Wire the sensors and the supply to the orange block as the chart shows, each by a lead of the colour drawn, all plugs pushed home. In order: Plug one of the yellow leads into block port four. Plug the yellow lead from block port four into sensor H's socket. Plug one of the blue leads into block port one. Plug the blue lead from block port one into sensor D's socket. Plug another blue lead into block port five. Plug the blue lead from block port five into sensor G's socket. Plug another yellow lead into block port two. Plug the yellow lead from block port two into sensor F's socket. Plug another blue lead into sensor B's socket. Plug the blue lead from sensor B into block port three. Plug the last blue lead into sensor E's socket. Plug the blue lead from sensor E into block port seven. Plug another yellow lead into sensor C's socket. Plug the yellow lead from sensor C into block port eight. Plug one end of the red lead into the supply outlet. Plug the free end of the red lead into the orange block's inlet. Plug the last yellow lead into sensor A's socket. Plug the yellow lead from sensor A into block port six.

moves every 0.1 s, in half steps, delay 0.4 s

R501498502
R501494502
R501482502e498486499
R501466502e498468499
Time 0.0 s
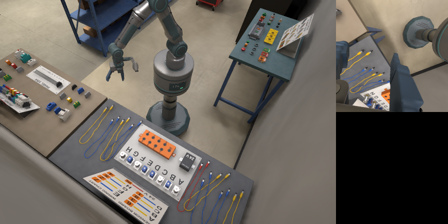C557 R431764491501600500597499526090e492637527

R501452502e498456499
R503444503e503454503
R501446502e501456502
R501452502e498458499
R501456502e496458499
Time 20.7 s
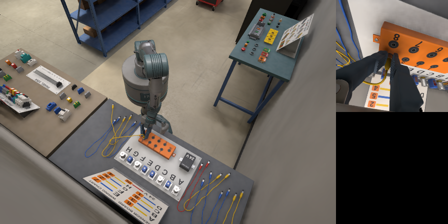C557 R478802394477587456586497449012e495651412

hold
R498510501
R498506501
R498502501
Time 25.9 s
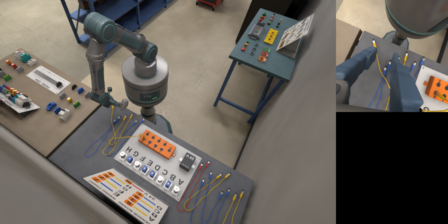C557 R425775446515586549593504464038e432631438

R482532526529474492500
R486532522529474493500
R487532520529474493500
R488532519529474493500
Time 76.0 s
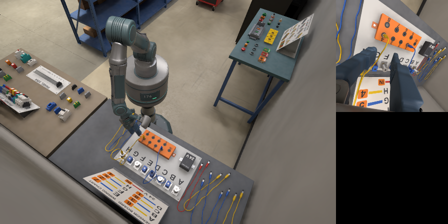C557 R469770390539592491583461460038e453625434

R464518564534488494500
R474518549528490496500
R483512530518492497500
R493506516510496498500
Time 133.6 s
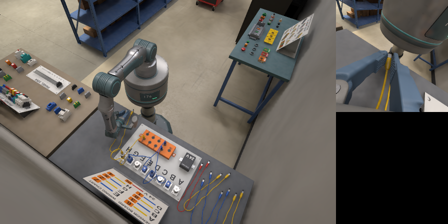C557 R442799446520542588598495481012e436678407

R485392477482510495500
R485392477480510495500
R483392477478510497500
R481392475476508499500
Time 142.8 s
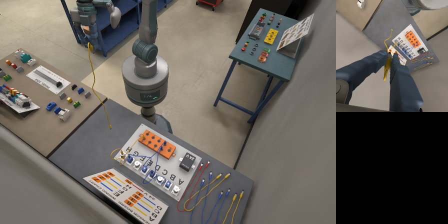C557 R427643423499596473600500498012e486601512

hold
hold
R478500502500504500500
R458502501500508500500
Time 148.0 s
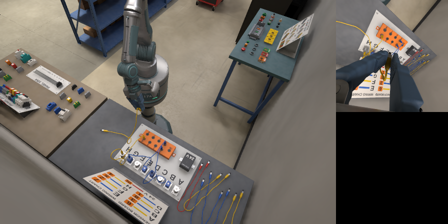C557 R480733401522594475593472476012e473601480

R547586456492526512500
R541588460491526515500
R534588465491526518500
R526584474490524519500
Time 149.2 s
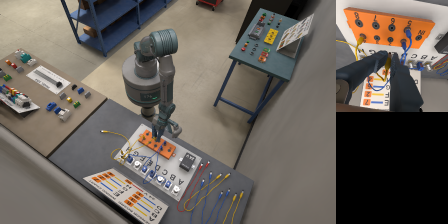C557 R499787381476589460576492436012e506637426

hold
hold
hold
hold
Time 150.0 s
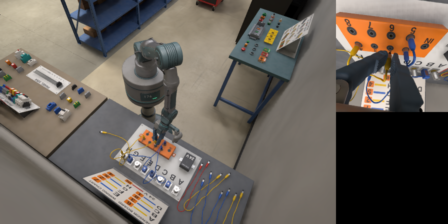C557 R499794381473588461575494434012e509644422

hold
R500508506498500504500
R500516508498500507500
R501518507497500505500
R500514503
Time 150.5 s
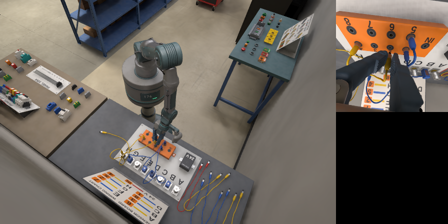C557 R498794380473588461575494434012e509644421

R500508503
R498506504
R498506504
R499506501
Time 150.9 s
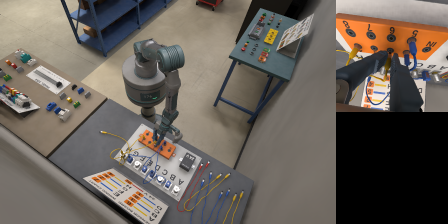C557 R499798381470587460575496434012e512648420

R499504501
hold
hold
R499506501
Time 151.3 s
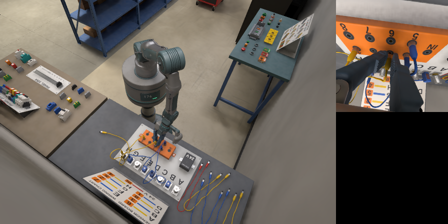C557 R499799381470587460575496434012e512649419

R499510501
R499514501
R499516501
R499518501
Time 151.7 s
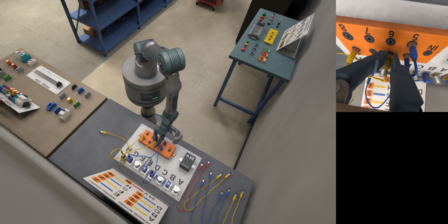C557 R499800381470587460575496434012e512650419

R499520501
hold
hold
R499512501503500497500
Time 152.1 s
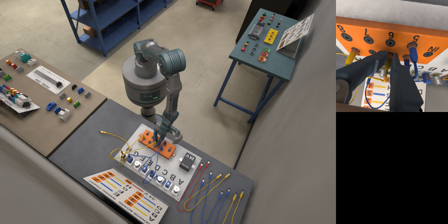C557 R499801381469586459575496434012e513651419

R497508503
R497504503
R497502503
hold
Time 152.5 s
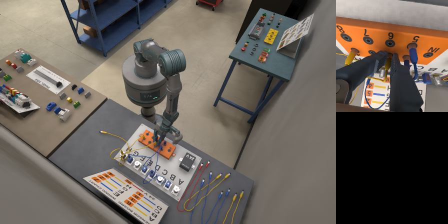C557 R499801381469586460575496434012e513651418

hold
R497496503
R499492501
R499484501
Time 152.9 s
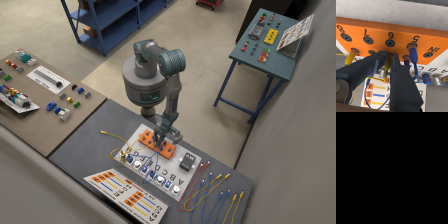C557 R499801381470587460575496434012e513651419

R499478501
R499472501
R499474501
R497480503
R499480501
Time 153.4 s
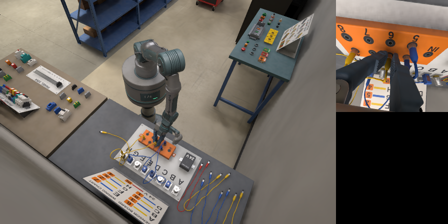C557 R499800381470587461575496434012e512649419

R499486501
hold
hold
R499508501
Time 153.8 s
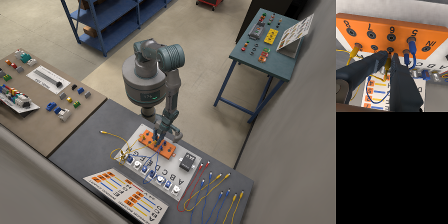C557 R499795381470587460575496434012e511645422

R500518503497500500500
R499518501
R499512501
R497508503
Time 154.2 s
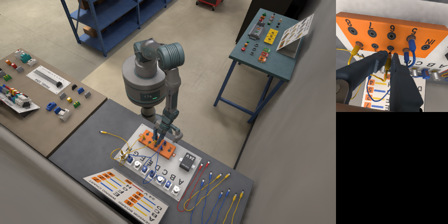C557 R499795381470587461575496434012e511645422

R498508504
R498506504
R499504501
R499504501
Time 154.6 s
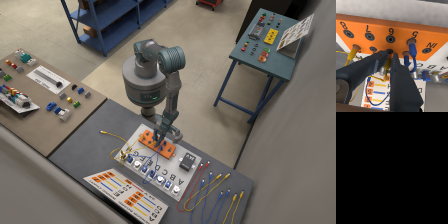C557 R499799381470586460575496434012e512648420

hold
hold
R499506501
R497510500
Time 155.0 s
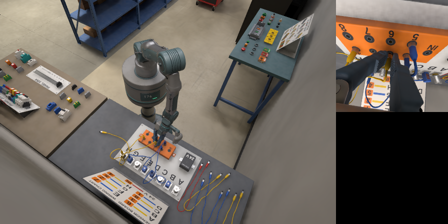C557 R499800381470586459575496434012e513650419

R497514500
R497516500
R496518498
R496520498
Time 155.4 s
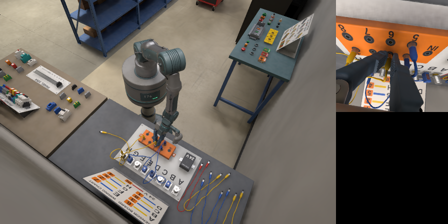C557 R499800381470586459575496435012e513650419

hold
hold
R497512500
R499504501
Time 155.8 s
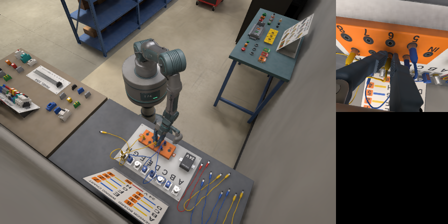C557 R499801381469586459575496435011e513651418

R497500503
R497498503
hold
hold
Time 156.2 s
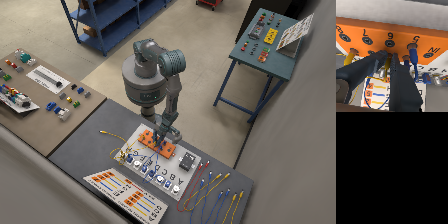C557 R499802381469586459575496434011e513652418

R497498503500500500510
hold
hold
hold
hold
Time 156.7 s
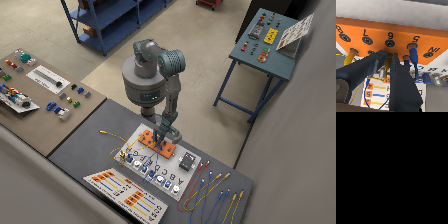C557 R499802381470586460575496435012e513651418

hold
R500496503
R503494503
R507486505
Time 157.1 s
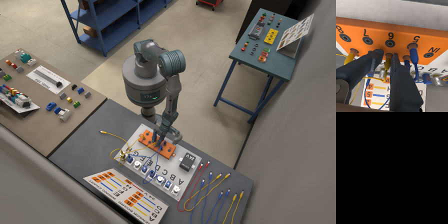C557 R499802381470586460575496435022e513651418

R512470511499496499500
R516452518497490497500
R511434525502486493500
R498426525507480489500
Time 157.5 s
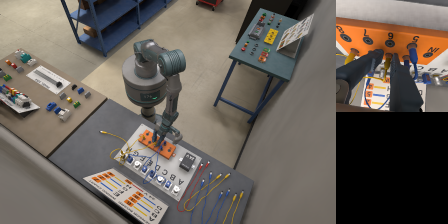C557 R499801381470586460575496435022e513650419

R479424519510476484500
R460430517515472484516
R443434519517472486500
R430444523519472489500
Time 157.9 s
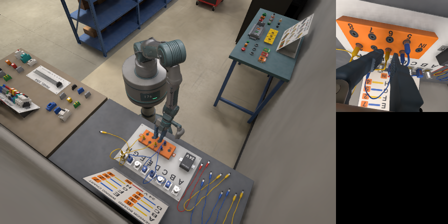C557 R502789385478588458581493442022e509638427

R419458527521472493500
R421474526521474497500
R445486518515482500500
R469496513509490501500
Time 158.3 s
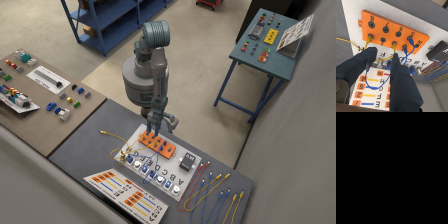C557 R492775389495594465590489458038e490623435

R482500510506492500500
R481502512507492502500
R474500512505492503500
R472500512505494503500
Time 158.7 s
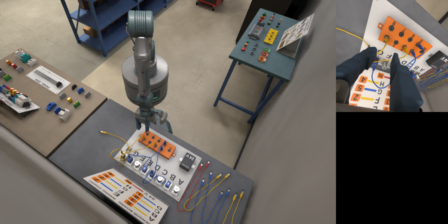C557 R480771392500597476595492471038e478618439

R472498511507492504500
R459498516514484507500
R441498521519476510500
R431498525521474512500
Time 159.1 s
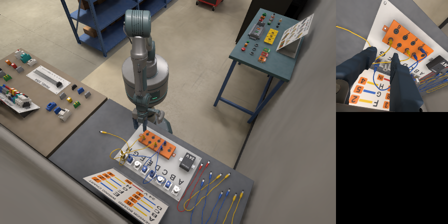C557 R476771394501598480597494476038e475618439

R435498524520472513500
R440498520520472516500
R443498519519472517500
R446496518520474518500
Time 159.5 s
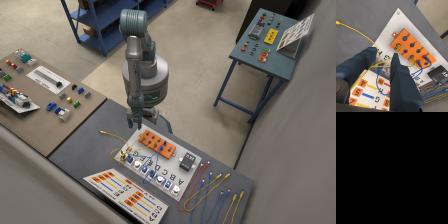C557 R465771397498600491600501490038e470619439

R447496520519474519500
R448498518519474519500
R452498519520474518500
R453498517521474519500
